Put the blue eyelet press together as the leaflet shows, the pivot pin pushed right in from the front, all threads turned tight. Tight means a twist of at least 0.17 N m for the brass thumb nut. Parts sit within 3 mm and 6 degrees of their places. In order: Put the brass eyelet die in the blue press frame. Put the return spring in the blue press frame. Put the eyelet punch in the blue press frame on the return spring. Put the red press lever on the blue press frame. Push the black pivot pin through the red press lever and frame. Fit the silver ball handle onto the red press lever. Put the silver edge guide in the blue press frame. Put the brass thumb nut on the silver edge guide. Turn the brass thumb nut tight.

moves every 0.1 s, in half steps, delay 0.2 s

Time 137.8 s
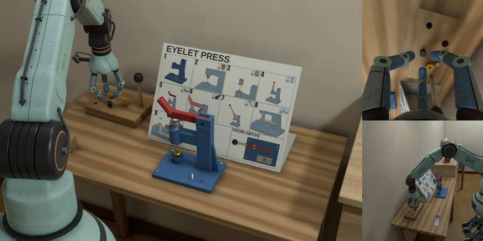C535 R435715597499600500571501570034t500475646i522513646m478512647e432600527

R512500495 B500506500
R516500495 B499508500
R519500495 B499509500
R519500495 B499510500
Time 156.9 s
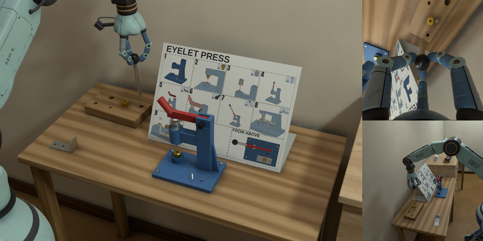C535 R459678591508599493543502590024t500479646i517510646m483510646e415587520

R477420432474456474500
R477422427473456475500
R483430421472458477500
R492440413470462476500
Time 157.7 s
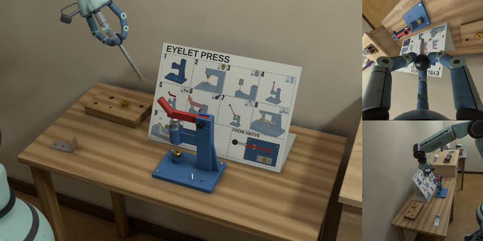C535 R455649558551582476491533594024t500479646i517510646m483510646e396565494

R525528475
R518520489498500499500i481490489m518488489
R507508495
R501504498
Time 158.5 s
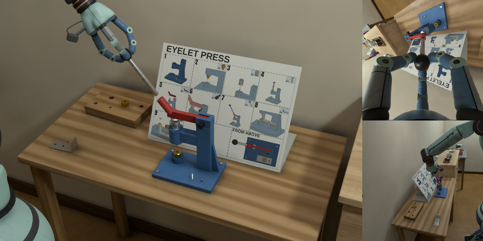C535 R461653548557578473488540591024t500479646i517510646m483510646e397564492

R498506499498500496500
R498508499
R500510500499500497500
R504510498
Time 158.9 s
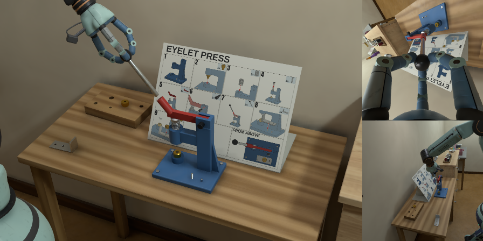C535 R461655547558576472488542590024t500479646i517510646m483510646e397565493

R506508497
R506506497
R505508498
R505508498
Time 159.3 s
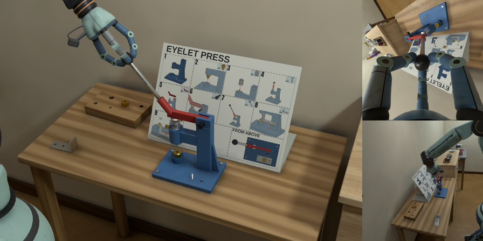C535 R462656547559576472489542590024t500479646i517510646m483510646e398565494

R506508497
R505508496t500515493i482489490
R505508496
R506506497
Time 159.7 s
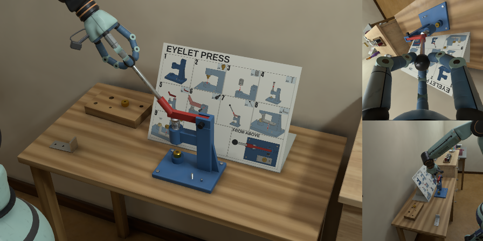C535 R463658546559576472489542590024t500479646i517510646m483509646e398565494

R506506497
R506508497
R505508498
R505508498
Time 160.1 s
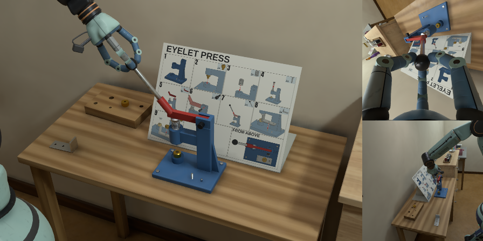C535 R464660546559576472489542590024t500479646i517510646m483509646e399566495

R506506497
R506506497
R506508497
R505506498
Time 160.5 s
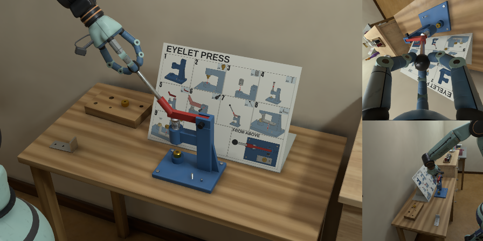C535 R466662545559576472489542590024t500479646i517510646m483509646e400566495

R503502499
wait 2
R500500500
R503502499
hold
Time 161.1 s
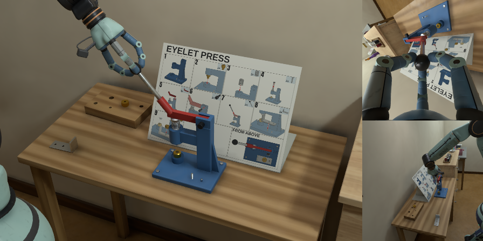C535 R466663545559576472489542590024t500479646i517510646m483509646e400566496

hold
hold
hold
R501502498
hold
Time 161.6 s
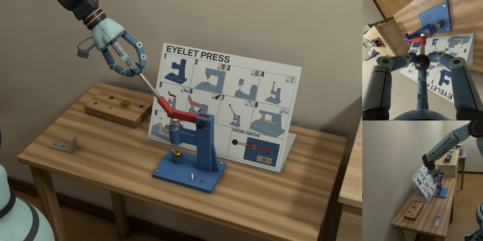C535 R467663545559576472489542590024t500479646i517510646m483509646e400567496

R503502499
R500500500
hold
hold
hold
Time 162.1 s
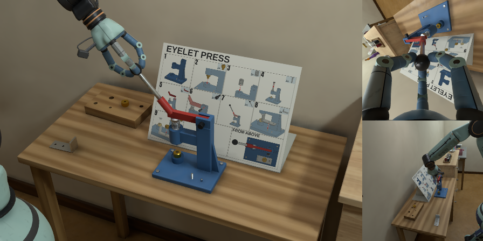C535 R467663545559576472489542590026t500478646i518510646m482510646e400567496

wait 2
Rt500509496i490494495m510493495
Rt500501500i499499500m501499500
Rt500498500i502501500m498501500
Rt500496500i503502500m497502500
Rt500494500i506503500m494503500
Rt500494500i506504500m494504500
Rt500497500i506504500m496503500
Rt500499500i503502500
R496494502i501500500
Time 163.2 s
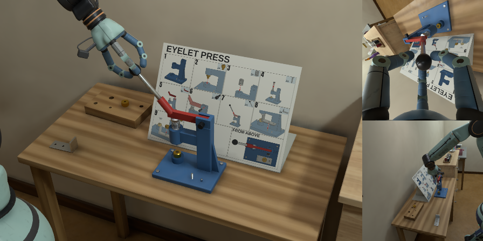C535 R467663545559576472489542590039t500472646i524514646m477513646e400567496

R487482507i499499500
R473470512500504500500
R452462519504512500500
R433466524512524500500
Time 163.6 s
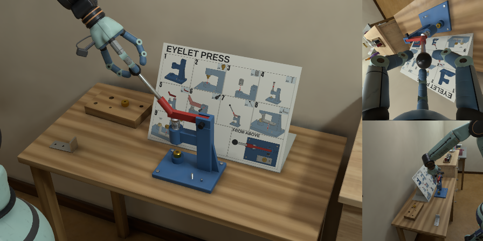C535 R465660545559576472489542590041t500471646i525514646m476514646e399566495

R416480526518540501500
R405490529522554501500
R404496528523558499500
R407504526523560499500
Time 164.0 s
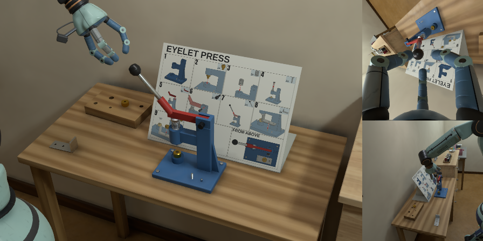C535 R449654550552579467510532594041t500471646i525514646m476514646e395566496

R418516523522560498500
R430530518519560499500
R439544514515562497500
R451556509514562496500
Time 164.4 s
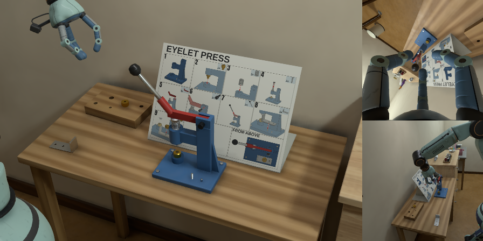C535 R429656556537584461551517584041t500471646i525514646m476514646e394569502

R460570505511562497500
R469580501509562496500
R479590500506562497500
R486600497506564497500
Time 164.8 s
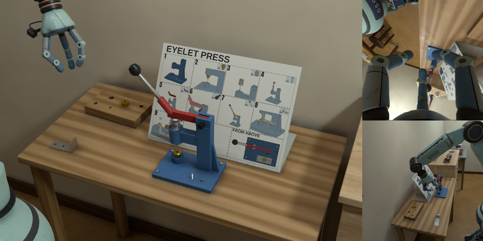C535 R419669557521587455584508554041t500471646i525514646m476514646e395574511

R490604494505562496500
R493606492503562495500
R493608492504562498500
R495604493504558498500
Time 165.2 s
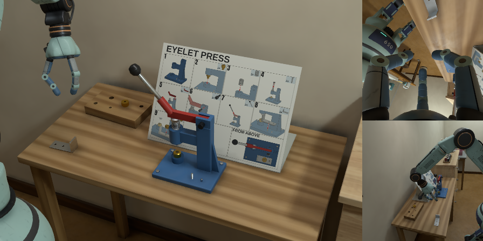C535 R415691556502588452599503510041t500471646i525514646m476514646e401583521

R495594493504552498500
R497576494504538498500
R498556496502520497500
R498536499501506498500
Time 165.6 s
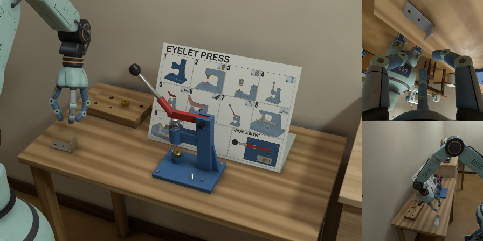C535 R413713555485588456595501469041t500471646i525514646m476514646e407592528

R500516500502502501500
hold
hold
hold
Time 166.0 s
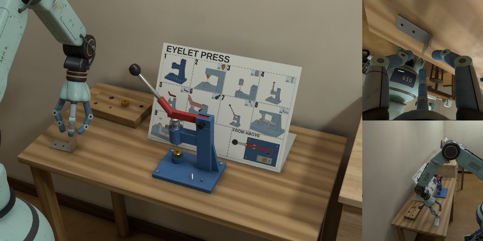C535 R413719554483589457593500463041t500471646i525514646m476514646e408595530

R503512499t500510500i492495500m508495500
R505524496t500503499i496498499m504497499
R505534496t500503500i497499500m503498500
R503536499t500504500i496498500m504498500
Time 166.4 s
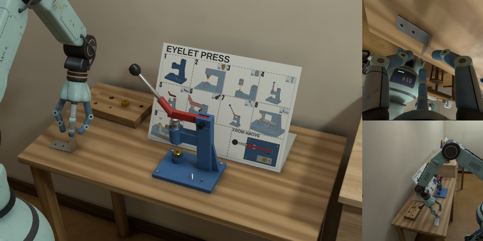C535 R413721554483589457593500463033t500476646i522512646m478513646e409596530

R500532500t500503501i497499501m503499501
R500522500t500504501i497498501m503498501
R500510500t500503499i495497498m505497498
R500504500t500510496i487492494m513492494
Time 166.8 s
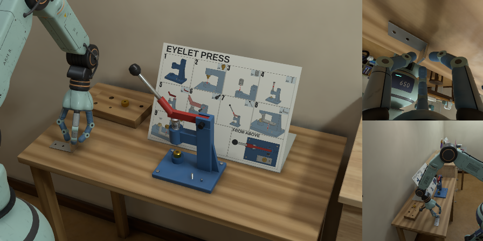C535 R414728554483589457593500463025t500479646i518511647m482510647e410601533

Rt500501500i500499500m500499500
Rm497502502
Ri506504503m493504503
Rt500503501i498499502m502499502
